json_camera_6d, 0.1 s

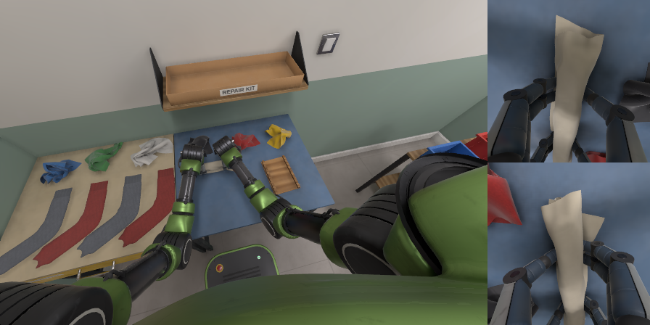R -96 3 944, 0 55 83, 24 81 -54, 26, tips 0 -22 145, 12 21 146, -12 22 146. L -219 30 928, 1 54 84, -25 -81 52, 28, tips 0 23 145, 12 -22 147, -12 -22 146. Base. Camera 1604, 0 -52 -85
{"right": {"position": [-0.096, 0.003, 0.944], "rotation": [0.971, -0.204, 0.129, 0.241, 0.809, -0.536], "gripper": 0.026, "thumb": [0.000, -0.022, 0.145], "index": [0.012, 0.021, 0.146], "middle": [-0.012, 0.022, 0.146]}, "left": {"position": [-0.219, 0.030, 0.928], "rotation": [-0.969, 0.211, -0.128, -0.246, -0.815, 0.525], "gripper": 0.028, "thumb": [0.000, 0.023, 0.145], "index": [0.012, -0.022, 0.147], "middle": [-0.012, -0.022, 0.146]}, "base": [0.000, 0.000, 0.000]}

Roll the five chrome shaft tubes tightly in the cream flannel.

{"right": {"position": [-0.096, 0.003, 0.943], "rotation": [0.971, -0.203, 0.128, 0.241, 0.809, -0.536], "gripper": 0.026, "thumb": [0.000, -0.022, 0.145], "index": [0.012, 0.021, 0.146], "middle": [-0.012, 0.022, 0.147]}, "left": {"position": [-0.219, 0.029, 0.927], "rotation": [-0.969, 0.211, -0.128, -0.247, -0.815, 0.525], "gripper": 0.027, "thumb": [0.000, 0.023, 0.145], "index": [0.012, -0.021, 0.147], "middle": [-0.012, -0.022, 0.146]}, "base": [0.000, 0.000, 0.000]}
